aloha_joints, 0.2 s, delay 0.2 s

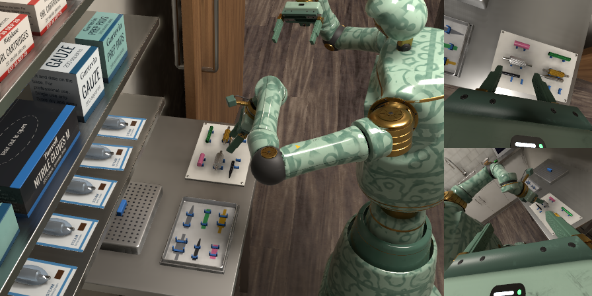R joints 67 34 -16 123 -108 106 -29, 407 -93 324, 4 88 -48, 96 -16 -21, 110. L joints 91 40 -84 122 -165 116 51, 514 160 99, 49 10 -87, 19 -98 0, 64. Torso joints 271. Camera 116 1461 1189, 24 -73 -63, -95 -32 0
[1.596, 0.695, -1.470, 2.124, -2.871, 2.028, 0.898, 0.58, 1.165, 0.595, -0.283, 2.149, -1.890, 1.850, -0.497, 1.00, 0.271]

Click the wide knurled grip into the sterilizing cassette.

[1.564, 0.714, -1.549, 2.063, -2.840, 1.844, 0.956, 0.58, 1.165, 0.595, -0.283, 2.150, -1.889, 1.850, -0.497, 1.00, 0.271]
